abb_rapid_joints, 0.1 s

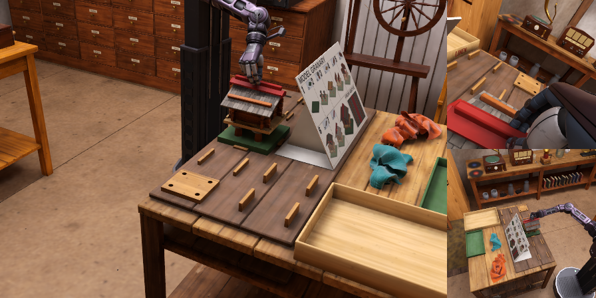R joints 107 64 -125 71 61 -63 107, 548 -545 219, 26 0 -97, 12 -99 3, 8, tips 12 25 105, 19 45 105, 6 46 105, -8 36 47, -18 35 43. Torso joints 749. Base. Camera 1336 -1752 778, -53 70 -49, 79 62 3
MoveAbsJ [107.2,64.0,-125.4,70.6,60.9,-63.3,106.7], vmax, fine, tool0;
g_MoveTo 8.2;
Set_thumb [11.9,24.8,104.6];
Set_index [19.1,44.8,104.9];
Set_middle [5.5,46.2,105.1];
Set_ring [-8.4,36.1,47.0];
Set_little [-18.1,34.8,43.0];
Set_torso [749.4];
Set_base [0.0,0.0,0.0];

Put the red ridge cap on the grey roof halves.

MoveAbsJ [106.7,64.7,-125.4,71.6,60.0,-62.5,108.1], vmax, fine, tool0;
g_MoveTo 0.0;
Set_thumb [13.8,33.0,102.6];
Set_index [18.1,39.6,102.9];
Set_middle [5.4,44.1,104.1];
Set_ring [-8.9,35.7,46.4];
Set_little [-17.8,34.8,43.0];
